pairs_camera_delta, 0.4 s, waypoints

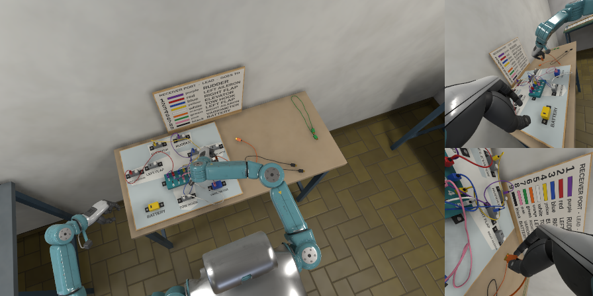R -33 47 1307, 55 18 82, -34 -84 41, 4, tips 16 33 124, 16 60 126, 7 45 65. L -426 263 1118, 32 35 88, -35 91 -23, 14, tips 15 -26 124, 15 -68 126, 7 -43 74. Base. Camera 1356, -2 -43 -90

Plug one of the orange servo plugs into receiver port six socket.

R: position x=+0 y=+0 z=-1 grip=-4 thumb thumb_x=+1 thumb_y=+7 thumb_z=-2 index index_x=+1 index_y=-7 index_z=-2 middle middle_x=+0 middle_y=+0 middle_z=+0 | L: position x=+0 y=+0 z=+0 grip=+1 thumb thumb_x=+0 thumb_y=-1 thumb_z=+1 index index_x=+0 index_y=+0 index_z=+0 middle middle_x=+0 middle_y=+0 middle_z=+0 | base forward=+0 left=+114 turn_left=-0.1
